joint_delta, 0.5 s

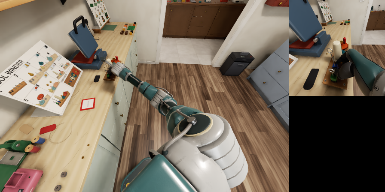R joints 40 28 -25 70 12 -49 85, 766 -266 50, 56 39 -73, 61 -79 4, 1, tips 16 37 124, 15 61 126, 7 45 63, -10 43 56, -22 42 51. Torso joints 681. Base. Camera 109 -53 574, 45 -40 -80, -66 -75 0

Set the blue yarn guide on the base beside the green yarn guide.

R492485495451486548505499t504533483i507466481m500500500r500499500l501500500 B500500500
